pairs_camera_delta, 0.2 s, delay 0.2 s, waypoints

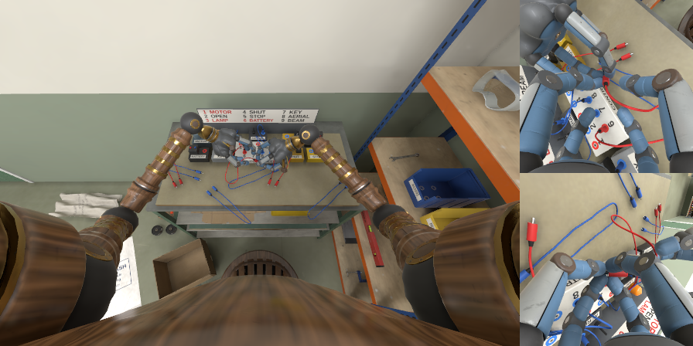R 0 -56 922, -71 35 61, -50 -86 -8, 10, tips 0 -14 174, 15 -4 175, -4 16 175, -11 0 172. L -64 -84 874, 67 36 65, 1 88 -48, 59, tips 0 39 179, 39 0 179, 0 -39 179, -39 0 179. Base. Head 0 60. Camera 919, 0 -50 -87

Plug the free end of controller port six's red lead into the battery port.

R: position x=+1 y=+0 z=+0 rotation rx=-0.1 ry=+0.5 rz=-0.1 grip=-10 thumb thumb_x=+0 thumb_y=+1 thumb_z=+0 index index_x=-7 index_y=+4 index_z=-4 middle middle_x=+4 middle_y=-8 middle_z=-4 ring ring_x=+3 ring_y=+0 ring_z=-2 | L: position x=+38 y=+19 z=+31 rotation rx=+0.9 ry=-4.0 rz=+1.1 grip=-1 thumb thumb_x=+0 thumb_y=+0 thumb_z=+0 index index_x=+0 index_y=+0 index_z=+0 middle middle_x=+0 middle_y=+0 middle_z=+0 ring ring_x=-1 ring_y=+0 ring_z=+0 | base forward=+0 left=+0 turn_left=+0.0 | head pan=+0.1 tilt=+0.0
